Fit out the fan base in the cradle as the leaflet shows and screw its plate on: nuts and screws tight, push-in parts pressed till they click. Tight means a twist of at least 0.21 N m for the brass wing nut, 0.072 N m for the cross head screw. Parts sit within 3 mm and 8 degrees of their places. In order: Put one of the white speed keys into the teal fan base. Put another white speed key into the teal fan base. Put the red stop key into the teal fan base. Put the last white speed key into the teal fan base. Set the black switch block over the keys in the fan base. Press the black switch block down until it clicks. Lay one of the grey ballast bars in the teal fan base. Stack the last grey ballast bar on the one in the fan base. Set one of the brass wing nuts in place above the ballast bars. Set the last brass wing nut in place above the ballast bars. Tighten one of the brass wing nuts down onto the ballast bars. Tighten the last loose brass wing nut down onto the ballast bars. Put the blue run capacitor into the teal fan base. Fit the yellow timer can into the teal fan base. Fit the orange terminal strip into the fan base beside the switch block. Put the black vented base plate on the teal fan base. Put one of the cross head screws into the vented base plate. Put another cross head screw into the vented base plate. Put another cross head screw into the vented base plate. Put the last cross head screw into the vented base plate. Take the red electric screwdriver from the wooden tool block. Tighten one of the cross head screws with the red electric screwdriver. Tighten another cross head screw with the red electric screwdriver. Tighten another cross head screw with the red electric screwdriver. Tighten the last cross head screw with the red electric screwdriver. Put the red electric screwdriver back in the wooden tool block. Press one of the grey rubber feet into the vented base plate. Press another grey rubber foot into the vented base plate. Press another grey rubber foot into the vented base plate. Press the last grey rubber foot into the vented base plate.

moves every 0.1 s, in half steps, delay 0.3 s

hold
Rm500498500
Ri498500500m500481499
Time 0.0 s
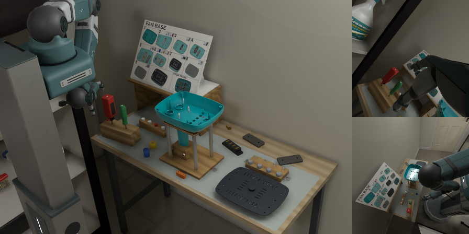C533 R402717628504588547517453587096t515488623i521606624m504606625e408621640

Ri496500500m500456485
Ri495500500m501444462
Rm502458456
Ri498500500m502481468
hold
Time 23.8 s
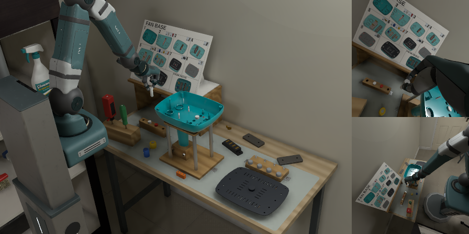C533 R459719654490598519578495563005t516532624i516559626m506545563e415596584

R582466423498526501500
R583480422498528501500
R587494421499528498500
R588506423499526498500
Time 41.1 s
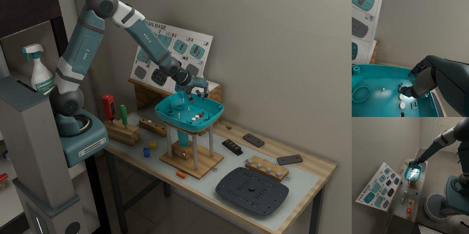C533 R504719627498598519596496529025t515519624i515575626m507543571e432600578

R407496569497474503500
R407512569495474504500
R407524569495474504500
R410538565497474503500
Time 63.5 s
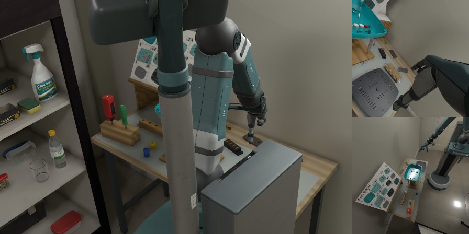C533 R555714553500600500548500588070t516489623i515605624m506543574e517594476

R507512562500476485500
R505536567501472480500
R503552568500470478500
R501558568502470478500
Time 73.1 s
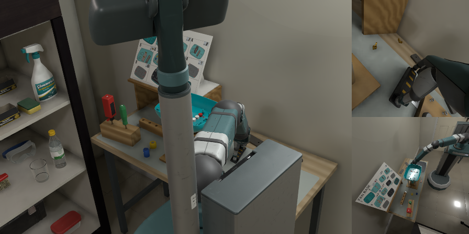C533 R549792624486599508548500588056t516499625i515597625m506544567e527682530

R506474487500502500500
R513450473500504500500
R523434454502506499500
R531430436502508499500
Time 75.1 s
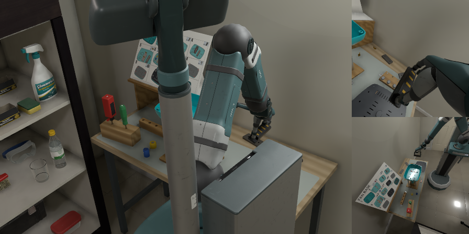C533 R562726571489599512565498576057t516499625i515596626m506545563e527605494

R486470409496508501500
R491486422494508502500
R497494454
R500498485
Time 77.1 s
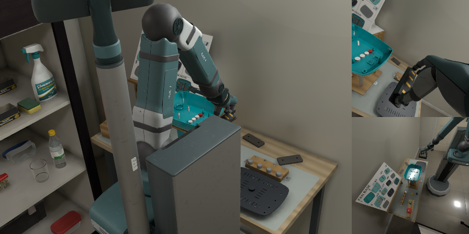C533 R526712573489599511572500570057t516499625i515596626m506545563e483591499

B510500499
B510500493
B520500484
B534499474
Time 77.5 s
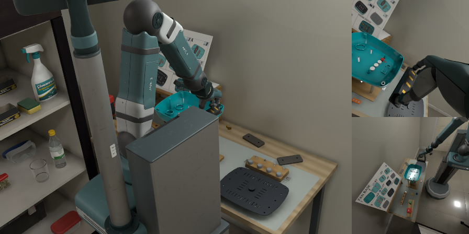C533 R516712584489599511572500570057t516499625i515596626m506545563e473591510

R496502506500502500500 B545499466
R499500503 B554498460
B560498456
B564497453
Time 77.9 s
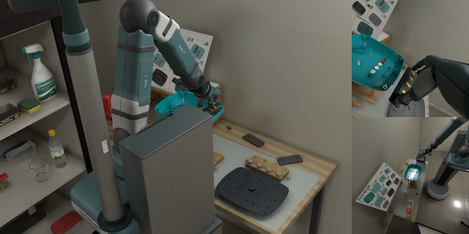C533 R514712587490599512575500567057t516499625i515596626m506545563e468591516

B563497454
B560498457
B553498462
B545498467
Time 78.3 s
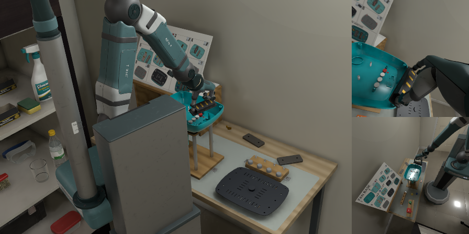C533 R511712600491599514583500556057t516499625i515596626m506545563e456591534

B533499476
B520499487
R501500497
hold
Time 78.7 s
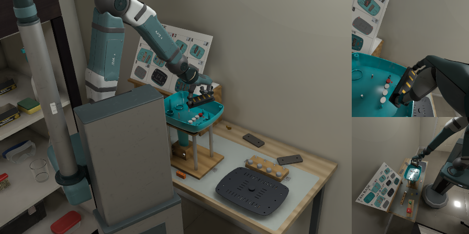C533 R510712611493599514589500545057t516499625i515596626m506545563e447591553

hold
hold
R495480504497494497500
R493462503494488496500
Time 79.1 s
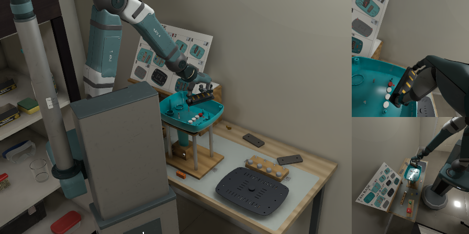C533 R509712614493599515590500544057t516499625i515596626m506545563e446591557

R489476504489480494500
R485502510486474491500
R484516513486470491500
R483518511486470491500
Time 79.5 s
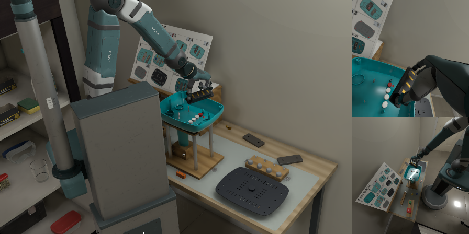C533 R509708614494599512588499547057t516499625i515596626m506545563e442591555

R482520509487472490500
R483526511487472490500
R487552510491478493500
R491576506494488496500
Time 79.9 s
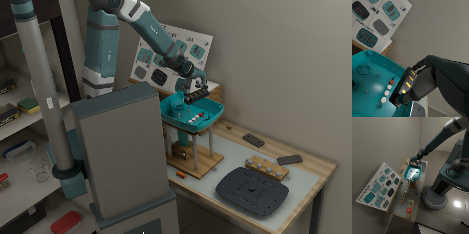C533 R506710616500600501576499564057t516499625i515596626m506545563e443591556

R495576504497494499500
R497560503
R498532501
R497510499
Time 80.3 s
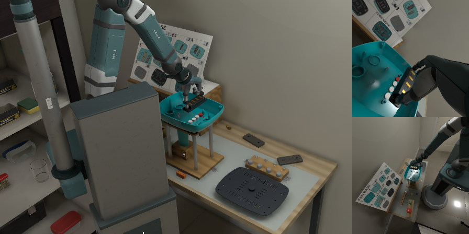C533 R503721617506600494566501575057t516499625i515596626m506545563e450594563

hold
hold
hold
hold
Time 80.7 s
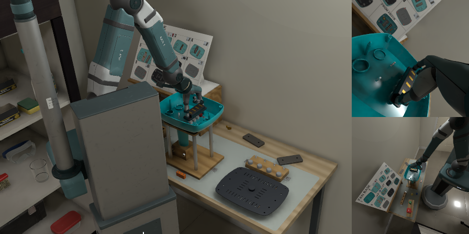C533 R503729617506600494565501576057t516499625i515596626m506545563e455597569

Rt500521500
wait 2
R502500499
R503502497501500497500
R501504497
R500506500
R500506500
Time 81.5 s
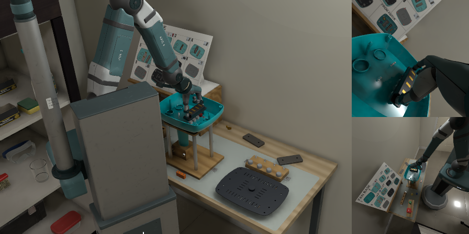C533 R503729617506600494565501576057t515499624i515596626m506545563e455597569

R500506500
R500506500
R500506500
hold
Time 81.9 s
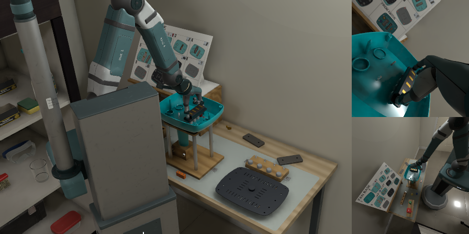C533 R503730617507600495565500576057t515499624i515596626m506545563e456598570

hold
hold
R500506500
R500512500
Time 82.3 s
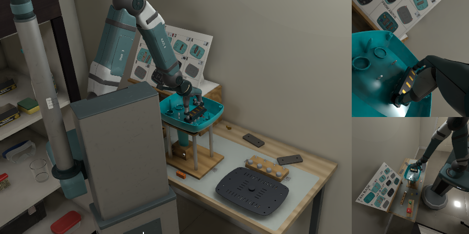C533 R503731617507600495565500576057t516499624i516596626m506545563e457598571

R500512500
R500510500
R501512497
R501514497
hold
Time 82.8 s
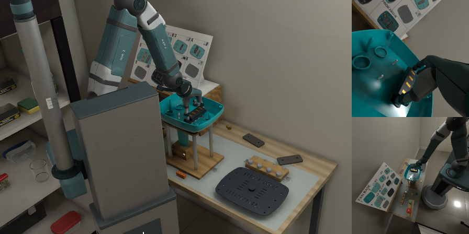C533 R503732617507600495565499576057t516499624i516596626m506545563e458599571

hold
R500516500
R500518500
R499518498
R499520498
hold
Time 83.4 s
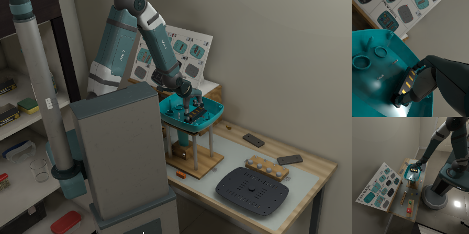C533 R503733617507600495565499576057t516498624i515596626m506545563e459599572

hold
R502510499t500511501i500490501
R502500499500500500500t500499500i500499500
R502494499t500498500i500502500
R500486500t500496500i500504500
R500458500t500493500i500507499m500499503
R500438500m500500506
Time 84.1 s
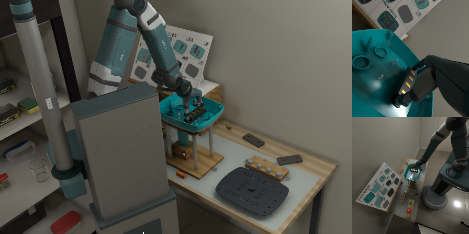C533 R503732617507600495565499576058t516497624i516596626m506545563e458599571

R499454498t500497500i500502500m500500506
Rt499500500m500500506
R501500502m500499505
Rm500499504
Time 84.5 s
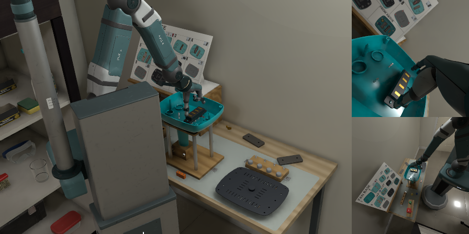C533 R503725617507600495565499576069t516490624i516603625m506544566e452595566

Rm500500503
hold
R500500500t505503501i500503499m500500502
Rt532522501i502510496m500499515
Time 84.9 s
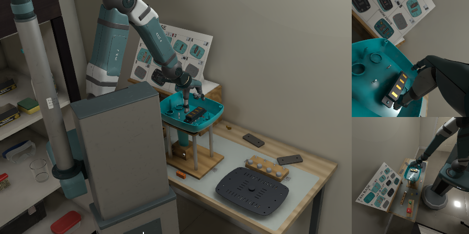C533 R503723617507600495565499576068t515490624i516603625m506543573e451594565

Rt556552489i506526487m498528545
Rt554578469i509532480m497581544
R502500499t519588454i509528478m499602515
Rt486569459i506517484m501579488
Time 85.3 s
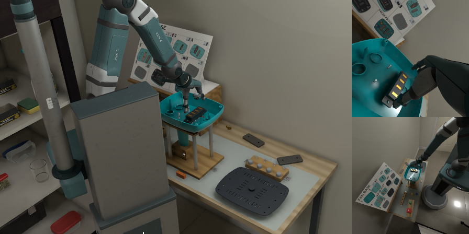C533 R503722617507600495565499576065t524495625i516606624m506543578e451594564

Rt476539477i503508491m501536481
Rt488512493i500500499m500509493
Rt495496504i494479517m499479512
Rt494480512i490448526m499431515
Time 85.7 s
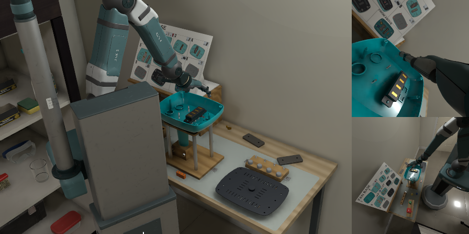C533 R503722617507600495565499576035t573588583i526638603m504639615e451594564

Rt484466512i493423520m501403482
Rt473456503i497433508m503422455
Rt472462494i499461498m502463457
Rt479473494i500482496m501493481
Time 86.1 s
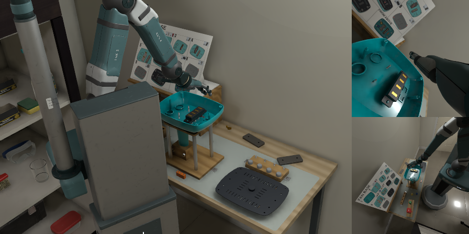C533 R503722617507600495565499576010t556596582i520619618m503621622e451594564

Rt490489496i501491497m500498493
Rt496495498i501495499m500500495
R500502500503504503500t497497498
R501504497507514506500
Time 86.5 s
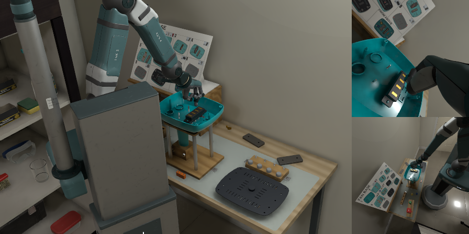C533 R503722617507600495565499576000t527550583i517553626m506544580e451594564

R501510497508518510500
R499518498507516508500
R500520500505510507500
hold
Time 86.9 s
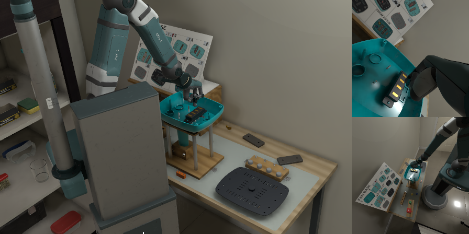C533 R503723617505600497568499573000t522545580i518548625m506544575e451594565

hold
hold
R499500498500500500500
hold
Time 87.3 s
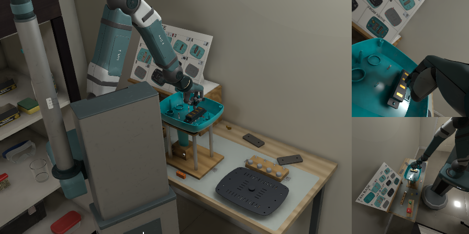C533 R503726617500600500574500567000t521544580i518548625m506544575e454596567

R502500499
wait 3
R500504500
R499510498
R500514500
